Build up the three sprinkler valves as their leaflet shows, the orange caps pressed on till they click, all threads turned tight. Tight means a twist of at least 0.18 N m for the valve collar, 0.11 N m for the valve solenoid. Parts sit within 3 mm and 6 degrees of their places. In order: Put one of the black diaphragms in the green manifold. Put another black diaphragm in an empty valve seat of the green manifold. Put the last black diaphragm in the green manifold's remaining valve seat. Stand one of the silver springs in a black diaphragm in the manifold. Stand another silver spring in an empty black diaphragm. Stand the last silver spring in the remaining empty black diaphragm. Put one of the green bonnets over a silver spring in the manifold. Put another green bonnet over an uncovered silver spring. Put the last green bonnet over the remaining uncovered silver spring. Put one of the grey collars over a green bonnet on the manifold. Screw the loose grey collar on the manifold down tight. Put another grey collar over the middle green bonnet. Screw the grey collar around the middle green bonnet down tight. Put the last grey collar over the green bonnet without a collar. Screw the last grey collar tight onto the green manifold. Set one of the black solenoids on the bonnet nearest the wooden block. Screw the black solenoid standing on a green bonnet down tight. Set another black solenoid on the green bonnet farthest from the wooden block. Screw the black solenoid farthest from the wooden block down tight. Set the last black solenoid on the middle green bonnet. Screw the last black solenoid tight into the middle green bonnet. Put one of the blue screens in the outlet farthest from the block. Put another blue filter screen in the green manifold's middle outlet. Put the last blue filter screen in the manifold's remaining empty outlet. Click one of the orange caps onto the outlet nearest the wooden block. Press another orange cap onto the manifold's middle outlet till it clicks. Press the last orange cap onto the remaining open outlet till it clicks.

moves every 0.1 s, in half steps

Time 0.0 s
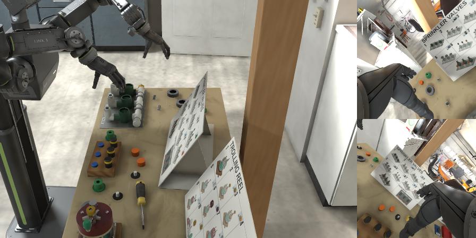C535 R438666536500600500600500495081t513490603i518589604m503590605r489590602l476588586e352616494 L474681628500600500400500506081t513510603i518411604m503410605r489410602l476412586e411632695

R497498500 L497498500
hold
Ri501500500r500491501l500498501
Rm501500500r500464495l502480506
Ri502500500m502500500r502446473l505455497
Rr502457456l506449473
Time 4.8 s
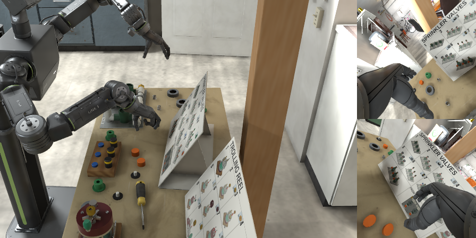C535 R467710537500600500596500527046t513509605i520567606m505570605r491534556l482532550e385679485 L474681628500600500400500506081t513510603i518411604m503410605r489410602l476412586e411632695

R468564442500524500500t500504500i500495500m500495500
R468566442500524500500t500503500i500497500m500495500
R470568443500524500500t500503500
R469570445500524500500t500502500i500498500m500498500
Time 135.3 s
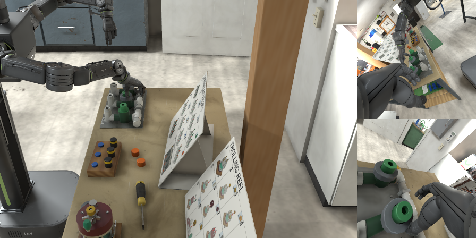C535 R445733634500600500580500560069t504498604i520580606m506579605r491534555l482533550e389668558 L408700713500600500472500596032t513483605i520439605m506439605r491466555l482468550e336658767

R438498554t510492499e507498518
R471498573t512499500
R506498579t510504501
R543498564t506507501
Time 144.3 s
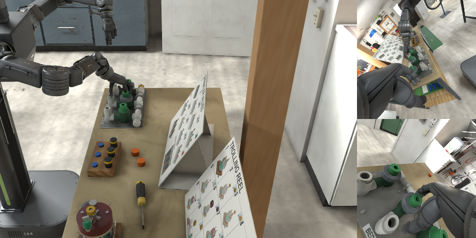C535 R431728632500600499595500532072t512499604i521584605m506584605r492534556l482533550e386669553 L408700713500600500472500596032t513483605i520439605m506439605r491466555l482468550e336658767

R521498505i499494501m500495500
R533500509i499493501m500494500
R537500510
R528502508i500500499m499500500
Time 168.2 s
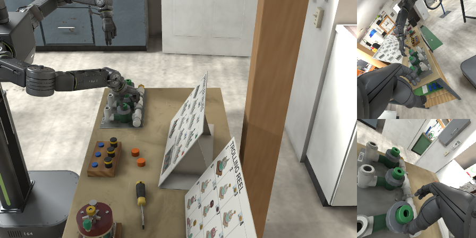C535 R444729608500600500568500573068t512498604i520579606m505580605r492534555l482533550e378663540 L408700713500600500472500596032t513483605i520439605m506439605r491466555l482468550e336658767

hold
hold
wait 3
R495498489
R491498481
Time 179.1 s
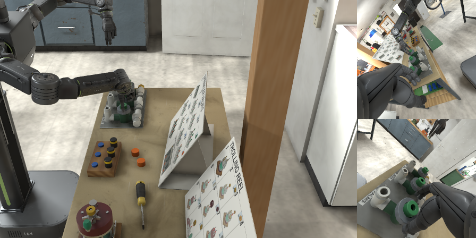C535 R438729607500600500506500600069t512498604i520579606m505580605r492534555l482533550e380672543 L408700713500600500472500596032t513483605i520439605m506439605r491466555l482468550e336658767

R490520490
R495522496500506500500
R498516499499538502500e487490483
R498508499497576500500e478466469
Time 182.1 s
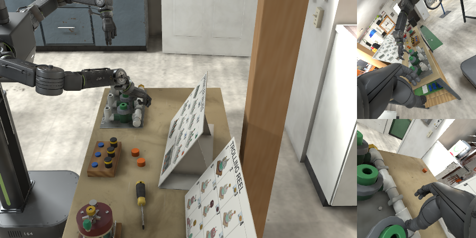C535 R453733609500600500589500545060t510507605i520579606m505580605r492534555l482533550e383666546 L408700713501600500472500596032t513483605i520439605m506439605r491466555l482468550e336658767

R434500469t502492500
R422500498t504490499e471494462
R431500534t507490499e495496494
R449498562t510493500
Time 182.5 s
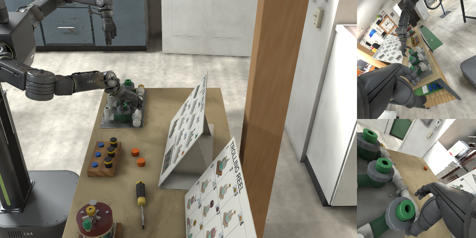C535 R443733605500600500589500545071t506496603i520579606m505580605r492534555l482533550e377665539 L408700712500600500472500596032t513483605i520439605m506439605r491466555l482468550e336658767

R486498577t511499501
R519498579t510503501
R553500556t506508502
R572500528t500510502
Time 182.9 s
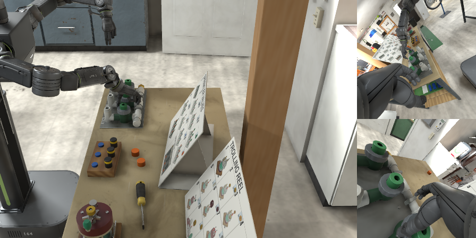C535 R444733617500600500589500545076t520491603i520579606m505580605r492534555l482533550e383666546 L408700713501600500472500596032t513483605i520439605m506439605r491466555l482468550e337658767

R571500488t497510501
R558498455t496509501
R530498432t492505500e488498479
R500500423t492500500e476496458
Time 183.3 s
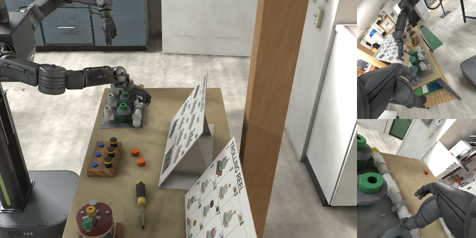C535 R454733613499600500589501545061t521505605i520579606m505580605r492534555l482533550e384667549 L408700713500600500472500596032t513483605i520439605m506439605r491466555l482468550e336658767

R464500431t490496500e465494447
R437502451t492491499e460494443
R423502486t495488499
R423500520t500488499
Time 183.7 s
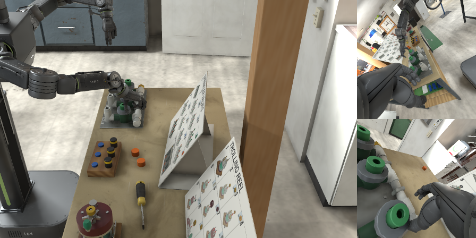C535 R447733604500600500589500545062t506504604i520579606m505580605r492534555l482533550e378666540 L408700713500600500472500596032t513483605i520439605m506439605r491466555l482468550e336658767

R444500553t505490500
R471498573t508495500
R508498578t510500501
R540498567t510507502
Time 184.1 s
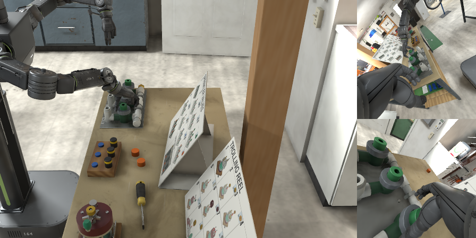C535 R441733613500600500589500545079t512488602i520579606m505580605r492534555l482533550e380666543 L408700713501600500472500596032t513483605i520439605m506439605r491466555l482468550e337658767

R568500540t504510502
R578500505t498511502e528500546
R570500465t495509501e513496519
R551500433t493507501
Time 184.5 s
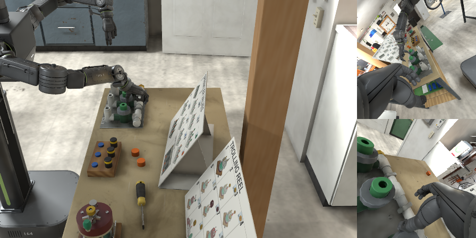C535 R452734617499600500589501545066t521500605i520579606m505580605r492534555l482533550e385667551 L408700714500600500472500596032t513483605i520439605m506439605r491466555l482468550e337658767

R513498418t491503500
R477498416t493499500
R441498439t496496500
R420500471t499495500
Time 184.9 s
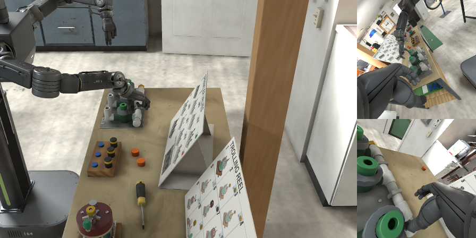C535 R451734604500600500589500545064t511503605i520579606m505580605r492534555l482533550e380666543 L408700713501600500472500596032t513483605i520439605m506439605r491466555l482468550e336658767

R418500514t501496500
R432500549
R462500576t506498500e525500531
R495498588t507501500
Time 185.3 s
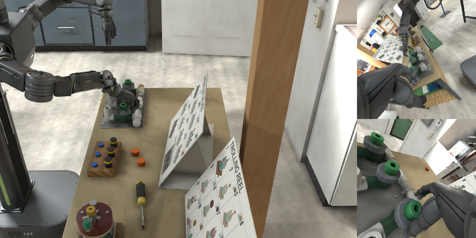C535 R440734608500600500589500545074t508493603i520579606m505580605r492534555l482533550e378667540 L408700712501600500472500596032t513483605i520439605m506439605r491466555l482468550e337658767

R534498579t508506501
R565498557t504509501
R581500518t499509501
R581500478t496508501
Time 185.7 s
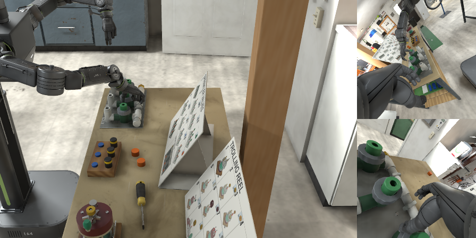C535 R448734619499600500589501545068t518499604i520579606m505580605r492534555l482533550e385667550 L408700713500600500472500596032t513483605i520439605m506439605r491466555l482468550e337658767

R557498440t495505501
R528496418t496501500e482496470
R485496415t498498500
R452498427t499496500
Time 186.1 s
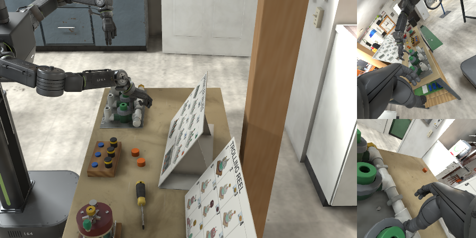C535 R454734608500600500589500545063t513503605i520579606m505580605r492534555l482533550e383667547 L408700713501600500472500596032t513483605i520439605m506439605r491466555l482468550e336658767

R425498460
R412500498t501494499
R420498538t502495499
R438498561t505495499
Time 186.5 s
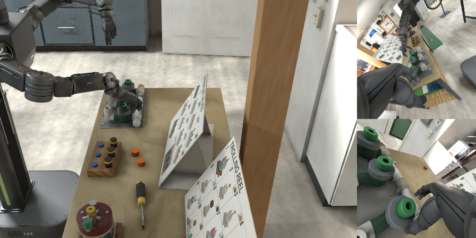C535 R443734605500600500589500545069t508498604i520579606m505580605r492534555l482533550e377667538 L408700713500600500472500596032t513483605i520439605m506439605r491466555l482468550e336659767

R458498536t507498500
R477498498t507501501e493494490
R489500475t503502501
Rt499503501
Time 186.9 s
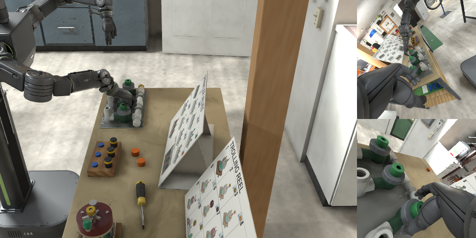C535 R438734608500600500589500545070t515496604i520579606m505580605r492534555l482533550e376667537 L408700713500600500472500596032t513483605i520439605m506439605r491466555l482468550e337658767

R495500486
hold
Rt499501500
hold
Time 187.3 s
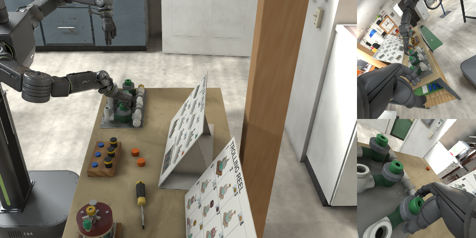C535 R438734606500600500589500545068t513499605i520579606m505580605r492534555l482533550e375666537 L408700713500600500472500596032t513483605i520439605m506439605r491466555l482468550e337658767

Rt499501500i500498500m500497500
R498496499t500503500i500496500m500495500
R497496500t500503500m500495500
R497498500t500503500i500496500m500495500
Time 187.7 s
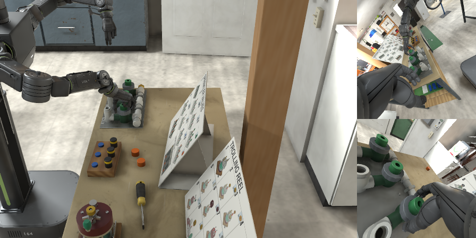C535 R438734606500600500589500545062t513502605i520576606m505575605r492534555l482533550e375666537 L408700713500600500472500596032t513483605i520439605m506439605r491466555l482468550e337658767

R497500500t500503500i500496500m500495500
Rt500503500i500496500m500495500
Rt500503500i500496500m500500499
Rt500503500i500501500m500501500
R497500498500504500500t500503500
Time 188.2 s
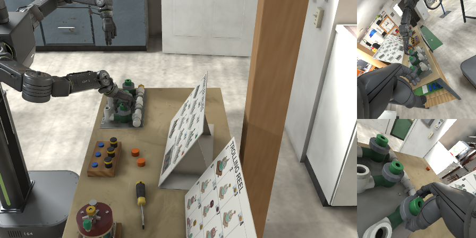C535 R438734606500600500589500545055t513505605i520573605m505573605r492534555l482533550e375666537 L408700713500600500472500596032t513483605i520439605m506439605r491466555l482468550e336658767

R497500498500522500500t500504500i499497500m500497500
R498500499500542500500t501518498i499489499m500489498r500500498l500500499
R498500499500558500500t502531494i498482498m500483496l501500498
R498498499500566500500t504534492i498481498m499482496r500500497
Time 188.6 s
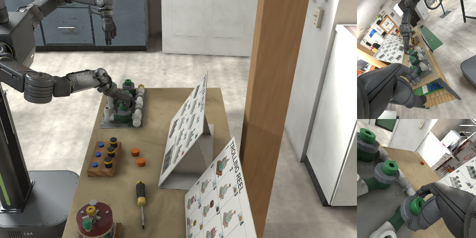C535 R437734607499600500597501525051t509508604i521571605m506572605r492534554l482533548e376668538 L408700713500600500472500596032t513483605i520439605m506439605r491466555l482468550e336658767

R500498497498570499500t507536491i497479497m499480496l501500498e525508531
R500498497498568499500t509536491m498479496r500500498l501500498
R498498496498556499500t511536491r500500498
R498500496500496500500t515536491m498479495r500500498l500500498
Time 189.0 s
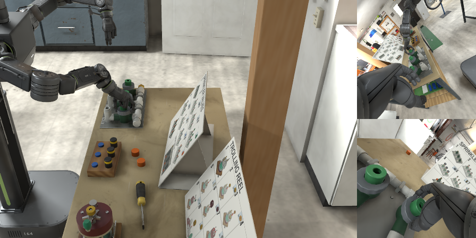C535 R438734607500600500600500493049t501509604i522569605m507572605r492534551l483533546e380669542 L408700713500600500472500596032t513483605i520439605m506439605r491466555l482468550e336658767

Rt519536491r500500498l500500498
Rt521537490r500500498
hold
Rt517537490m497479495r500501498l500501499
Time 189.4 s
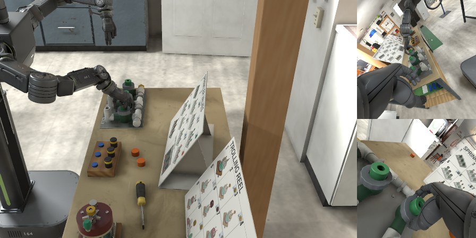C535 R437734607500600500600500505050t507508604i522570605m507572605r492533549l482533545e379669541 L408700713501600500472500596032t513483605i520439605m506439605r491466555l482468550e337658767

Rt514532493i496483498m497482496r500501499
R500498497500502500500t507514499i498493500m499492499
R500498497500500500500t499500500i500501500m501500500r500499501l500499501
Rt500499500i500501500m501501500
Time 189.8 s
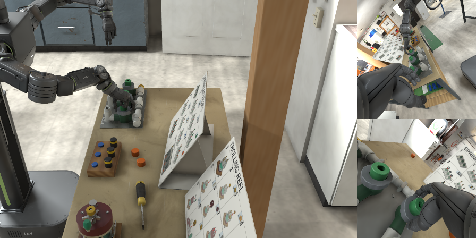C535 R438734607500600500600500506053t506506604i522571605m507573605r492534549l482533544e379669541 L408700713500600500472500596032t513483605i520439605m506439605r491466555l482468550e337658767

R500500497500500500500t500499500i500502500m500502500
Rt501499500i500502500m500502500
R498498499t501497500i500504500m500504500
R497496500t504490500i499509500m499509500r500500503l500500502
R497492500t505490500i498509500m499510500l500500503
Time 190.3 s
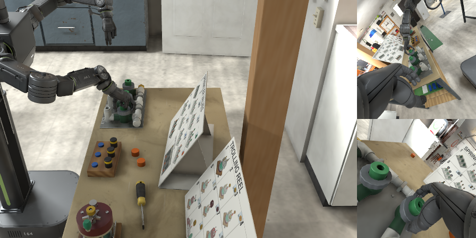C535 R438734606500600500600500506063t508502604i522577606m507578605r492533550l482533545e379669541 L408700713500600500472500596032t513483605i520439605m506439605r491466555l482468550e337658767

R497482500500498500500t504494500i498505500m498506500
R497470498500494500500t502499500m499500500r500500502
R497450483500486500500t501501500l501500501
R496434465500480500500r500500502l501500501e469462465
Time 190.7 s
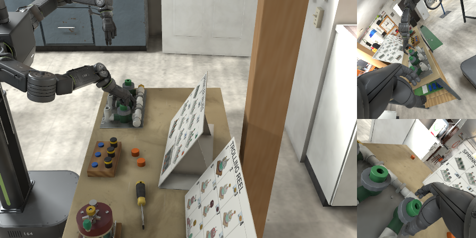C535 R438730606500600500600500509073t512496604i520582606m506582605r492533553l482533548e378668539 L408700713500600500472500596032t513483605i520439605m506439605r491466555l482468550e337658767

R494434431500474500500t501501500l500500501e447462444
R491448397500470500500l500500501
R492466372502468501500r500501501l500500501
R490478361502468501500l500500501
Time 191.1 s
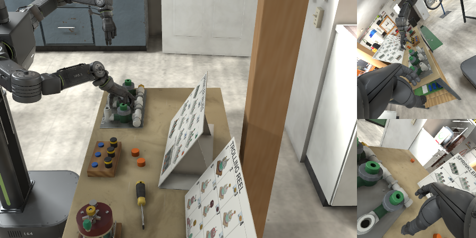C535 R437721593499600500597501524072t513497604i520582606m506582605r492533554l482533549e367663529 L408700713500600500472500596032t513483605i520439605m506439605r491466555l482468550e336658767

R491486357503468500500
R489492356501466498500
R489496356501466498500
R489500356498466499500
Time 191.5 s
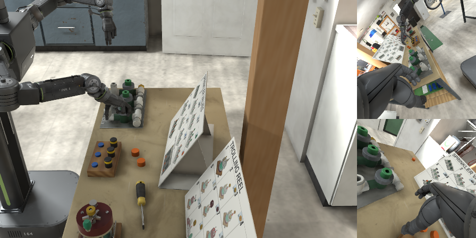C535 R436720570499600501591500541072t513497604i520582606m506582605r492534555l482533550e353664519 L408700713500600500472500596032t513483605i520439605m506439605r491466555l482468550e337658767

R491502357498466499500
R492506355498466499500
R491510357500466500500e478508489
R490514359500466500500e491506496
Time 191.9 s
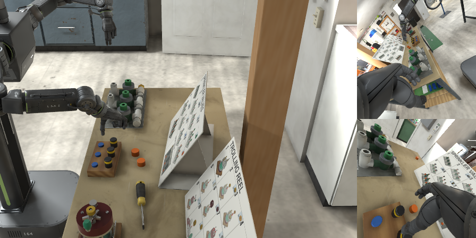C535 R435721547499600500582501557072t513497604i520582606m506582605r492534555l482533550e345666516 L408700713500600500472500596032t513483605i520439605m506439605r491466555l482468550e337658767

R489522366500468497500e504508501
R491530374500470497500e520512507
R492534402498474499500
R496532435498480499500
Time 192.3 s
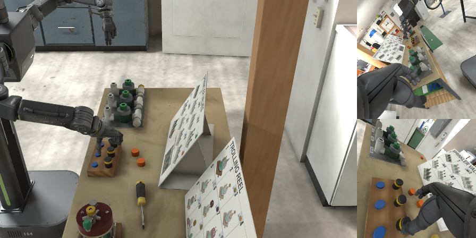C535 R433725526499600501571500570072t513497604i520582606m506582605r492534555l482533550e347668517 L408700713501600500472500596032t513483605i520439605m506439605r491466555l482468550e337658767

R496524465
hold
hold
R497500500
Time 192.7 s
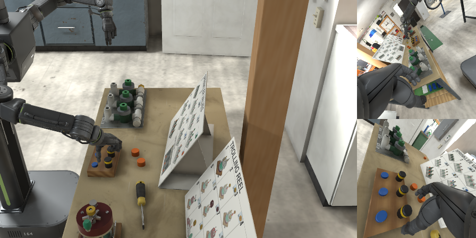C535 R433728522500600500568500574072t513497604i520582606m506582605r492534555l482533550e349669517 L408700713500600500472500596032t513483605i520439605m506439605r491466555l482468550e337658767

hold
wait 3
R498498503
hold
hold
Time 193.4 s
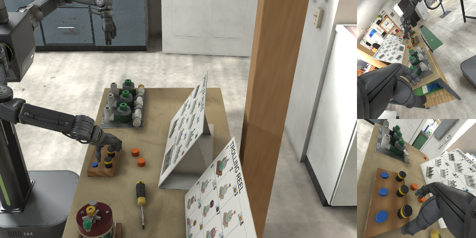C535 R433729522500600500568500574072t513497604i520582606m506582605r492534555l482533550e349669517 L408700713500600500472500596032t513483605i520439605m506439605r491466555l482468550e337658767

R499498502
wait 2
R493500500t500505500i500497500m500496500
R491500498t500511500i500491500m500490500
R491502498t500512500i500489500m500488500
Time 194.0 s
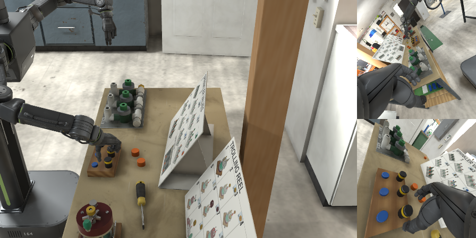C535 R433729522500600500568500574059t513504605i520576606m506575606r492534555l482533550e348669517 L408700713500600500472500596032t513483605i520439605m506439605r491466555l482468550e337658767

R493504500t500511500i500490500m500488500
R496508502t500504500i500496500m500495500
R497508500t500504500i500496500m500496500
R499510502t500503500i500499500
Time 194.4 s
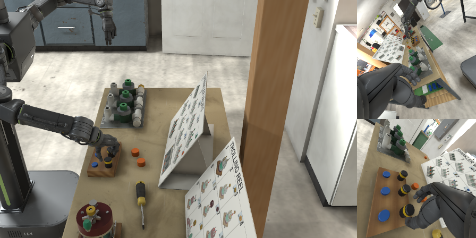C535 R432730522500600500568500574043t513512605i520568606m506567606r492534555l482533550e348669517 L408700713500600500472500596032t513483605i520439605m506439605r491466555l482468550e337658767

R497510500t501513498i499493499m499493498r500500499l500500499
R497512500t500501500i500499500m500498500r500500501l501500500
R497512500i500499500m500501500
R499514502l500500501
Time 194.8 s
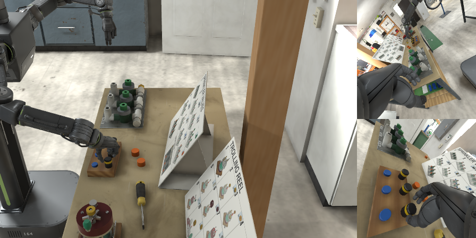C535 R432732522500600500568500574038t513515604i520566606m505565605r492534556l483533550e348670517 L408700713500600500472500596032t513483605i520439605m506439605r491466555l482468550e337658767

R499514502
R497516500
R497516500
hold
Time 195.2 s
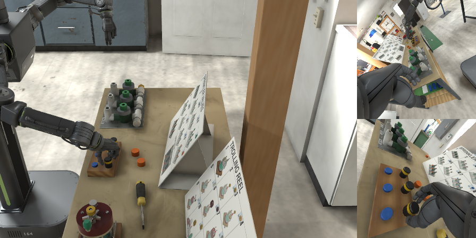C535 R432735522500600500568500574040t513513605i520566606m505566605r492534556l482533550e349671518 L408700713500600500472500596032t513483605i520439605m506439605r491466555l482468550e337658767

hold
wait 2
Rt500503500i500497500m500497500
R497500500t500506500i500494500m500495500
Rm500495500
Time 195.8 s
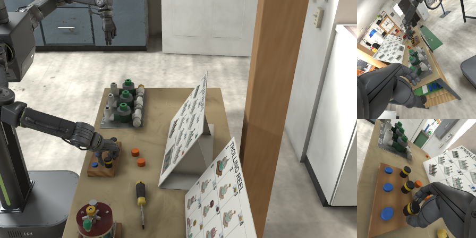C535 R432735522500600500568500574034t513516605i520563606m505563605r492534556l482533550e349671518 L408700713500600500472500596032t513483605i520439605m506439605r491466555l482468550e337658767

Rt500505500i500494500m500495500
Rt500504500i500494500m500495500
Rt500504500i500494500m500495500
Rt500504500i500498500m500495500
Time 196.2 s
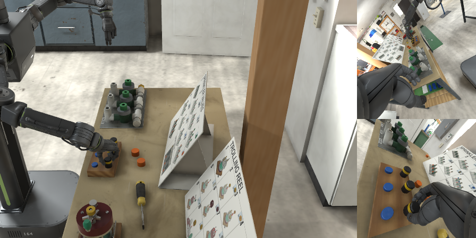C535 R432736522500600500568500574024t513520605i520556606m505557605r492534556l482533550e349671518 L408700713500600500472500596032t513483605i520439605m506439605r491466555l482468550e337658767

Rt500501500i500498500m500499500
Rt500508498i499495499m500497499r500500499l500500499
Rt501515495i499491497m500494497r500500497l501500498
Rt502519494i498489496m500492496
Rl501500498
Rt502519495m499492497r500500498l501500498
Rr500500498
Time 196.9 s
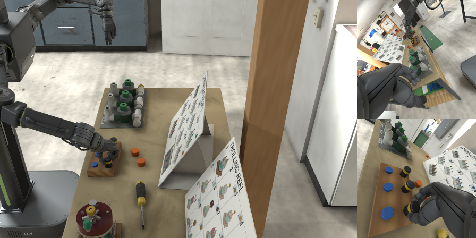C535 R432736522500600500568500574021t513522604i520555605m505555605r492534553l483533548e349671518 L408700713500600500472500596032t513483605i520439605m506439605r491466555l482468550e337658767

Rr499500498l500500498
hold
Rr500500498l500500498
R499496502
R497486500
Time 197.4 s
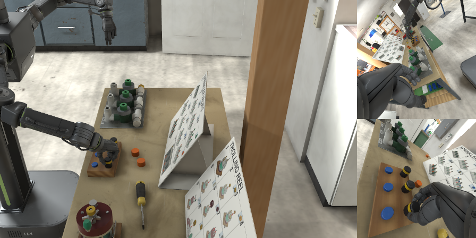C535 R432736522500600500568500574021t513522605i520555605m505556605r492534550l483533545e349671518 L408700713500600500472500596032t513483605i520439605m506439605r491466555l482468550e337658767

R497470500500498500500r500501498l500501499
R498440503
R499416512500496500500
R501412543500494500500
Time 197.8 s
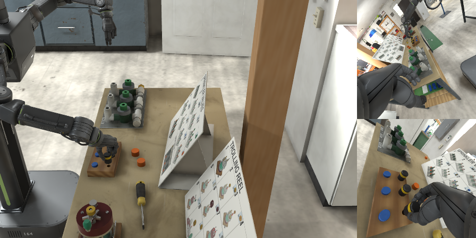C535 R432728522500600500567500574021t513522605i520555605m505556605r492534548l482534544e347669517 L408700713500600500472500596032t513483605i520439605m506439605r491466555l482468550e337658767

R503424577500494500500t501518494r499501499l500501499
R505442605500494500500e501480498
R506456621500494500500e508480503 Le501494498
R504466630500494500500
